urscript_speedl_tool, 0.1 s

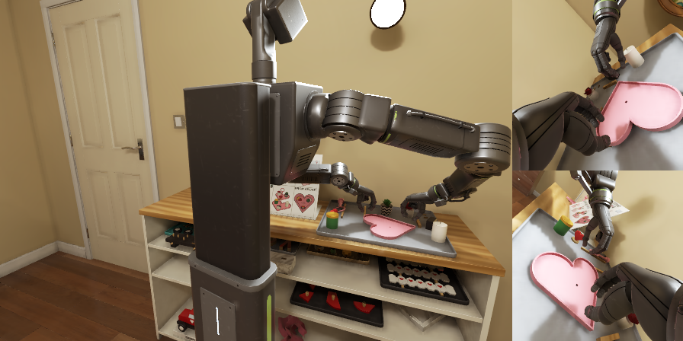R 565 389 898, -6 97 23, -55 -23 81, 22, tips 13 22 105, 20 57 105, 5 56 106, -8 34 56, -18 33 50. L 434 387 975, 18 97 14, -96 21 -20, 21, tips 13 -22 104, 20 -57 105, 5 -56 105, -9 -34 55, -18 -33 50. Base. Camera 463, 0 22 98, 100 2 0

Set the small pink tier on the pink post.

speedl(in_tool([-0.001, -0.026, 0.113, -0.09, 0.02, 0.01]), a=5) # right
rq_move(202) # right
set_thumb([0.005, 0.056, -0.015]) # right
set_index([0.000, -0.026, -0.005]) # right
set_middle([0.000, -0.037, -0.011]) # right
set_ring([0.000, 0.000, 0.000]) # right
set_little([0.000, 0.000, 0.000]) # right
speedl(in_tool([0.012, 0.014, 0.103, -0.15, -0.07, -0.02]), a=5) # left
rq_move(210) # left
set_thumb([0.000, -0.021, 0.005]) # left
set_index([0.000, 0.020, 0.005]) # left
set_middle([0.000, 0.020, 0.000]) # left
set_ring([0.000, 0.000, 0.000]) # left
set_little([0.000, 0.000, 0.000]) # left
set_base([0.000, 0.000, 0.00])
